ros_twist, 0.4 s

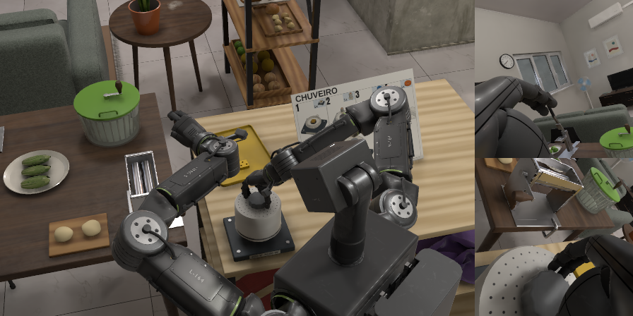R 468 -218 158, -2 0 -100, 100 0 -2, 59, tips 13 3 104, 20 74 105, 5 75 106, -9 34 53, -18 33 48. L 574 -82 441, 65 -37 -67, -75 -15 -64, 76, tips 13 5 104, 20 -84 105, 5 -83 105, -8 -33 56, -18 -33 50. Base. Camera -342 722 1412, 51 -55 -66, -75 -66 -3

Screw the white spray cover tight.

right_twist: {linear: {x: 0.002, y: -0.001, z: 0.002}, angular: {x: 0.01, y: 0.00, z: 1.82}}
right_gripper: {position: 0.057}
right_thumb: {thumb_x: -0.001, thumb_y: 0.003, thumb_z: -0.001}
right_index: {index_x: 0.000, index_y: 0.000, index_z: 0.000}
right_middle: {middle_x: 0.000, middle_y: 0.000, middle_z: 0.000}
right_ring: {ring_x: 0.001, ring_y: -0.001, ring_z: 0.003}
right_little: {little_x: 0.003, little_y: -0.001, little_z: 0.002}
left_twist: {linear: {x: 0.000, y: 0.001, z: 0.000}, angular: {x: 0.00, y: 0.00, z: 0.00}}
left_gripper: {position: 0.076}
left_thumb: {thumb_x: 0.000, thumb_y: 0.000, thumb_z: 0.000}
left_index: {index_x: 0.000, index_y: 0.000, index_z: 0.000}
left_middle: {middle_x: 0.000, middle_y: 0.000, middle_z: 0.000}
left_ring: {ring_x: 0.000, ring_y: 0.000, ring_z: 0.000}
left_little: {little_x: 0.000, little_y: 0.000, little_z: 0.000}
cmd_vel: {linear: {x: 0.000, y: 0.000}, angular: {z: 0.000}}
